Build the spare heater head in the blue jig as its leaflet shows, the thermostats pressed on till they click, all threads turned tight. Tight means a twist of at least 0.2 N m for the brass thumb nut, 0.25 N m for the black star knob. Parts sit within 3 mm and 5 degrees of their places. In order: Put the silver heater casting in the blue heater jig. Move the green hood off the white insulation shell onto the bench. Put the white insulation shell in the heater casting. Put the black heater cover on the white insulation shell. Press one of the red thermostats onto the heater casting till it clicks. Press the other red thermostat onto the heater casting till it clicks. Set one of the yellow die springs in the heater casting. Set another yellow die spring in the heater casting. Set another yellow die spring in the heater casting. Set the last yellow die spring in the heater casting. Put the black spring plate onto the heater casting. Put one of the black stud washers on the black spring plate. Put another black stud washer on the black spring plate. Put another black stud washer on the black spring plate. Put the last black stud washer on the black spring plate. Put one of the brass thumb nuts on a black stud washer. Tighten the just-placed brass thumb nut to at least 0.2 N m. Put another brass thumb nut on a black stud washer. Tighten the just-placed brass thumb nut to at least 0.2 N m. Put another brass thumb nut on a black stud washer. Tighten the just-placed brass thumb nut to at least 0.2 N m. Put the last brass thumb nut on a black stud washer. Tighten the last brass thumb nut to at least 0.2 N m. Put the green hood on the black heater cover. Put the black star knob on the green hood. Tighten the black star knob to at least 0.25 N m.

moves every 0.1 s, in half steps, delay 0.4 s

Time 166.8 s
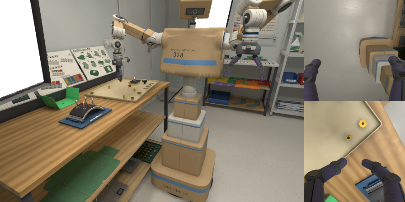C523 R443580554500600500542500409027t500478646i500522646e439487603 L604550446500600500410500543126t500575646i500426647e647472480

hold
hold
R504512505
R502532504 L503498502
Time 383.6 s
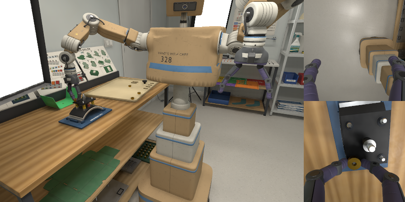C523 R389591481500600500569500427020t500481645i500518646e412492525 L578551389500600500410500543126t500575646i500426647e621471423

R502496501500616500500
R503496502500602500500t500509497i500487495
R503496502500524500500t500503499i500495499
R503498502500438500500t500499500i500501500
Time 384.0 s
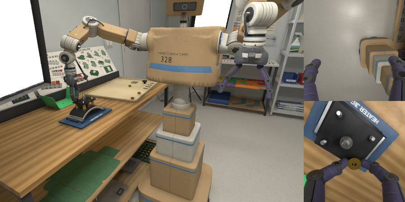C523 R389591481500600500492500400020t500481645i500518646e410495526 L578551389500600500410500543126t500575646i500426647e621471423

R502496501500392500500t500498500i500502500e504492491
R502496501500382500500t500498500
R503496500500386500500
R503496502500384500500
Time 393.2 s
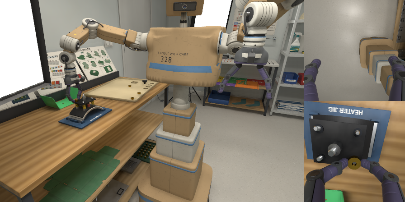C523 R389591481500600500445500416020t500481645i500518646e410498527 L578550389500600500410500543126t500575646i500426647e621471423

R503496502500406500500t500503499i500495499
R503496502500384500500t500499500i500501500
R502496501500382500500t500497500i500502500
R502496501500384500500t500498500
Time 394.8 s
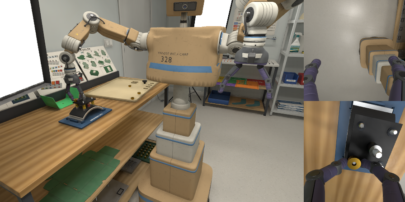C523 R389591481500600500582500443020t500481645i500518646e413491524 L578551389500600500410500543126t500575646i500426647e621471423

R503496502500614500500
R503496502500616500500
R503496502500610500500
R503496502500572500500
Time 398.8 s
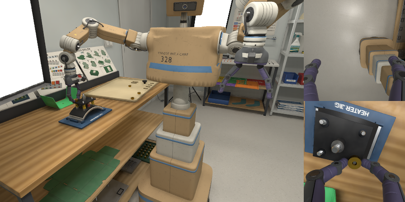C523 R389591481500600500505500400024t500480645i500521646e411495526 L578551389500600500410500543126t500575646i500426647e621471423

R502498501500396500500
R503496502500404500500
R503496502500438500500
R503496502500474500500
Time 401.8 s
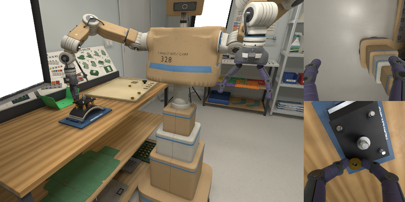C523 R389591481500600500559500419018t500483645i500518646e412492525 L578551389500600500410500543126t500575646i500426647e621471423

R503494502499516502500
R503494502500516500500
R503496502500516500500
R502496501500516500500
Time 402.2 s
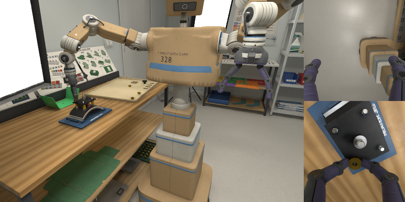C523 R389591481500600500550500413018t500483645i500518646e412493525 L578550389500600500410500543126t500575646i500426647e621471423

R503496502500496500500
hold
hold
hold
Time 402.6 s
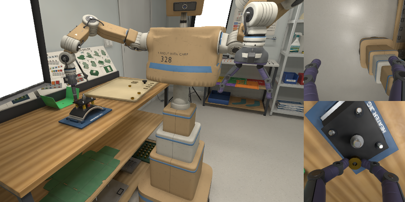C523 R389591481500600500541500409018t500483645i500518646e411493525 L578551389500600500410500543126t500575646i500426647e621471423

hold
Rt500520490i500469484
Rt500504499i500494499
Rt500498500i500501500
Rt500497500i500503500
Rt500496500i500503500
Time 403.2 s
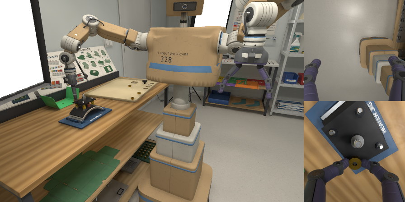C523 R389591481500600500545500411018t500483645i500518646e411493525 L578551389500600500410500543126t500575646i500426647e621471423

hold
hold
Rt500499500i500501500
R503488500t500498500i500502500
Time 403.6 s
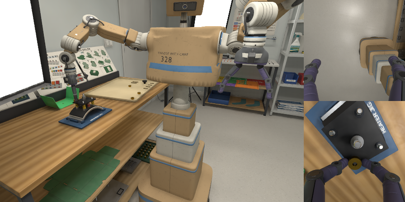C523 R389591482500600500545500411025t500480645i500521646e411493525 L578551389500600500410500543126t500575646i500426647e621471423

R503470500
R504446501500496500500
R508426503500488500500
R518422503500472500500t500497500i500503500
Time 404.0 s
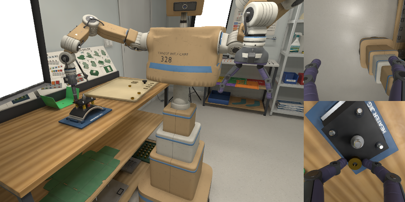C523 R389591481500600500545500411028t500477645i500523646e411493525 L578551389500600500410500543126t500575646i500426647e621471423

R528440503500450500500
R536462505502432501500i500502500
R542482504502422501500t500499501
R544490505500418500500
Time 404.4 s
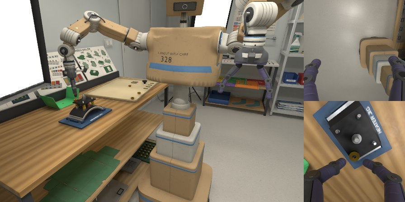C523 R390578481500600499553500415032t500476645i500524646e414486528 L578551389500600500410500543126t500575646i500426647e621471423

R544496505501416498500
R542496504501418498500
R542498504500416500500
R544496505500416500500
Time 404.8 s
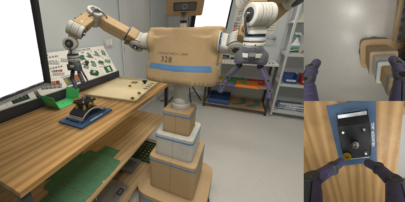C523 R398573482499600499589500455036t500473646i500526647e417480531 L578551389500600500410500543126t500575646i500426647e621471423

R545498506500416500500
R542496504500418500500
R542496504500416500500
R544496505501418498500e505492496
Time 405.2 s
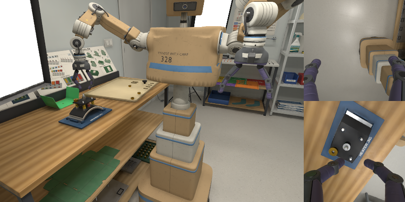C523 R408573483499600500598501521036t500473646i500526647e419476531 L578551389500600500410500543126t500575646i500426647e621471423

R544498505501418498500e497504500
R544498505500416500500e496506499
R544498505500416500500
R544498505500418500500
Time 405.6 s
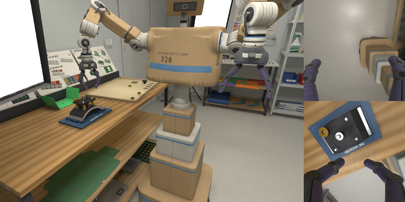C523 R416573483499600500574501568036t500473646i500526647e421474532 L578551389500600500410500543126t500575646i500426647e621471423

R541498505501420498500e496506495
R538496503500426497500e494510498
R529498504500442497500e498504496
R518498503500464500500e503496492
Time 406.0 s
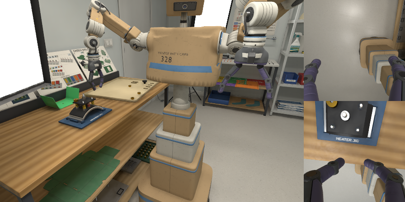C523 R425573484499600500516500599036t500473646i500526647e421473531 L578551389500600500410500543126t500575646i500426647e621471423

R510498503500482500500
hold
hold
hold
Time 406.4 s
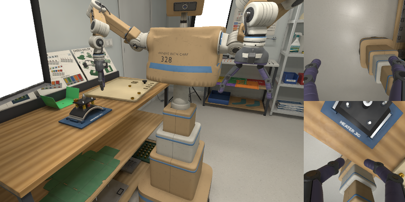C523 R430573484500600500481500598036t500473646i500526647e421474531 L578551389500600500410500543126t500575646i500426647e621471423

hold
hold
hold
R499498502
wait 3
B498500500
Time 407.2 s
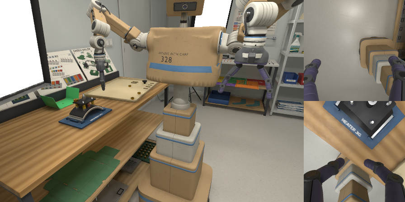C523 R431573484500600500478500598036t500473646i500526647e421474531 L578551389500600500410500543126t500575646i500426647e621471423

B491500500
B480500500
B468500500
B456499500
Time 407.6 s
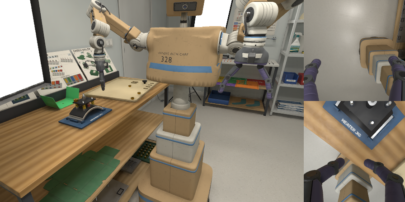C523 R430573485500600500478500598036t500473646i500526647e421474531 L578551390500600501410500543126t500575646i500426647e621471423

B447499499
B440499499
B435499500
B430499500
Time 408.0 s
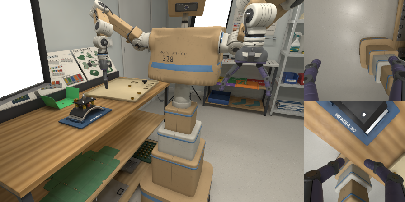C523 R437573498500600500478500598036t500473646i500526647e426474543 L585551403500600500410500543126t500575646i500426647e627471434

B431499499
B432499499
B437499500
B446500500
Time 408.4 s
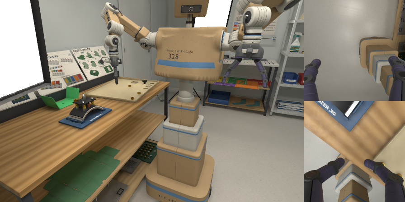C523 R446573519500600500479500598036t500473646i500526647e437474567 L594551424500600500410500543126t500575646i500426647e638471458

B456500500
B467500500
B478499500
hold
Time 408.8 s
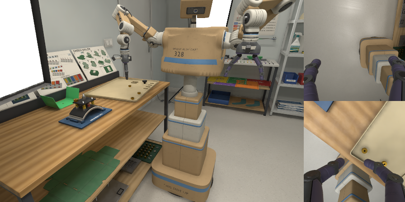C523 R459573546500600500479500598036t500473646i500526647e448474590 L606550450500600500410500543126t500575646i500426647e648471481

hold
hold
hold
hold
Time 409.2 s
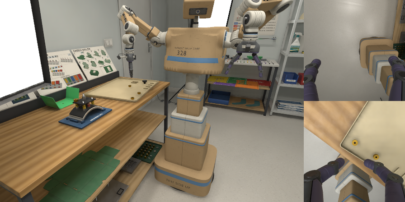C523 R462573553500600500479500598036t500473646i500526647e452474599 L609550457500600500410500543126t500575646i500426647e652471490

hold
hold
R502498501
hold
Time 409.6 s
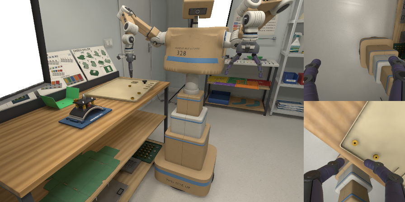C523 R461573552500600500479500598036t500473646i500526647e452474599 L609551457500600500410500543126t500575646i500426647e652471490

hold
hold
R500516503
R502536501
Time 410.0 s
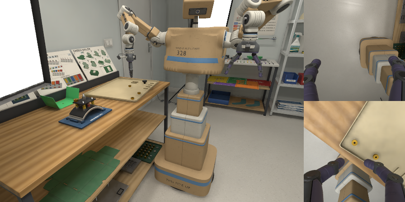C523 R461573552500600500479500598036t500473646i500526647e452474599 L609551457500600500410500543126t500575646i500426647e652471490

R502556501
R502566501
R500570503
R500568503499498502500
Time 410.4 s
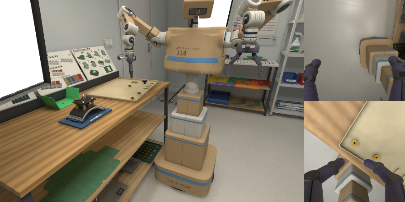C523 R461578552500600500479500598036t500473646i500526647e451476597 L609551457500600500410500543126t500575646i500426647e652471490

R502570501
R503570502
R500570503
R500568503
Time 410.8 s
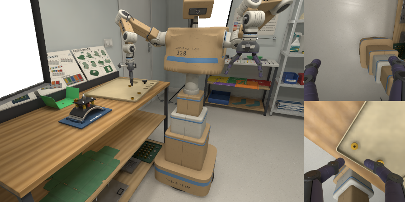C523 R461592552500600501478500598036t500473646i500526647e448483590 L609551457500600500410500543126t500575646i500426647e652471490

R500562503
R503550502
R503536502
R502526501
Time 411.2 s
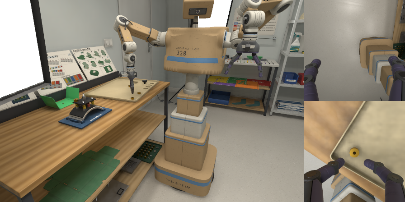C523 R461609552500600501478499598036t500473646i500526647e445493582 L609551457500600500410500543126t500575646i500426647e652471490

hold
R502502501
hold
hold
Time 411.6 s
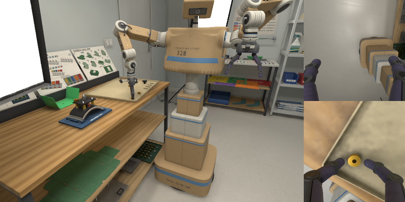C523 R462616552500600500478500598036t500473646i500526647e445500578 L609551457500600500410500543126t500575646i500426647e652471490

Rt500506500i500495500
hold
Rt500506500
Rt500506500i500495500
Rt500506500i500495500
Rt500506500i500495500
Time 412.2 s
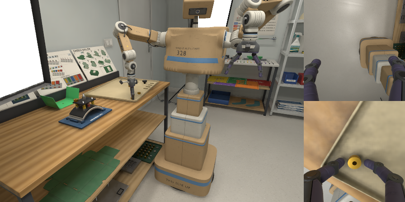C523 R462616552500600500478500598029t500477646i500523646e445500578 L609551457500600500410500543126t500575646i500426647e652471490

Rt500504498i500495498
Rt500508496i500488495
Rt500513494i500481492
Ri500481493
R499488502t500509497i500487496
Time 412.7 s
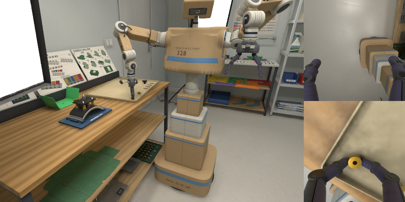C523 R462616552500600500478500598022t500482647i500520647e445500578 L609551457500600500410500543126t500575646i500426647e652471490

R500468503t500505499i500492498
R502438501
R502412501t500506498
R500392500i500491497
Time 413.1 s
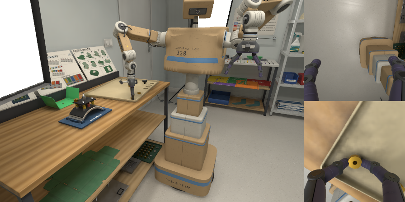C523 R461616552500600500478500598020t500482646i500519646e445500579 L609551457500600500410500543126t500575646i500426647e652471490

R498386499t500508497i500489496e516434549
R486388495503508500500t500509496i500486495
R470392487503516500500t500510496i500485494
R447408478501528498500t500511496i500483494
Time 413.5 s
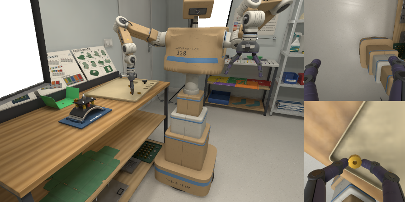C523 R461600552500600499478501598021t500482646i500519646e446488586 L609551457500600500410500543126t500575646i500426647e652471490

R424430468500538500500t500512495i500481492
R409458462502544501500i500481493
R404478458502548501500
R415490464500544500500
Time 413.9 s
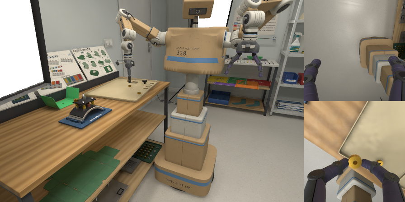C523 R455579549500600499489501599020t500483646i500519646e450478596 L609551457500600500410500543126t500575646i500426647e652471490

R438496473499532502500
R462496484499520502500
R485496494
Rt500508497i500487495
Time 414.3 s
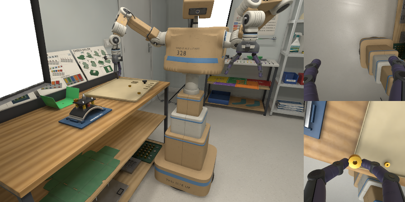C523 R435573540501600500524500597019t500483646i500519646e451478590 L609551456500600500410500543126t500575646i500426647e652471490

Rt500505499i500492498
hold
B501500500
Rt500506498 B505500500
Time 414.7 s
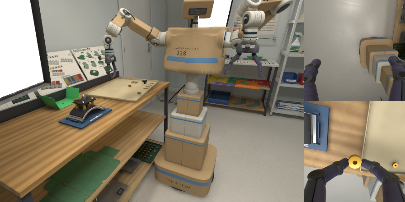C523 R431573539501600500529500596019t500483646i500519646e451479587 L609551457500600500410500543126t500575646i500426647e652471490

B512500500
B518500500
B524500500
R502498501 B528500500
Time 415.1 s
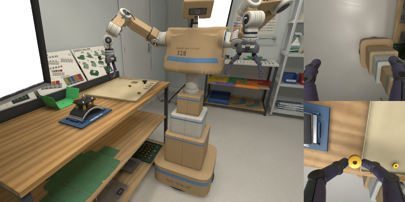C523 R431573538500600500529500596021t500482646i500519646e450479587 L609550456500600500410500543126t500575646i500426647e652471489

B534501500
B538501500
B542500500
B544500500
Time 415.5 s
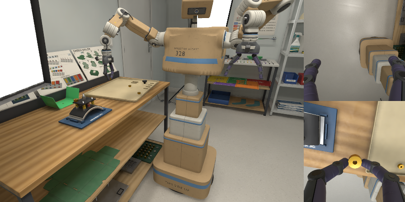C523 R426573528500600500529500596021t500482646i500519646e446480578 L604551446500600500410500543126t500575646i500426647e648471481

B547501500
B547501500
B546500500
B545500500
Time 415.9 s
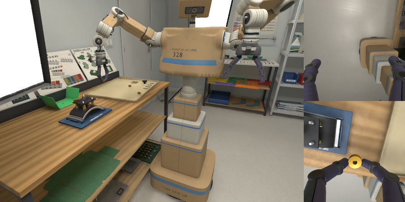C523 R419573513500600500529500596021t500482646i500519646e439480563 L596551430500600500410500543126t500575646i500426647e641471466

B543500500
B540501500
B536501500
B533500499
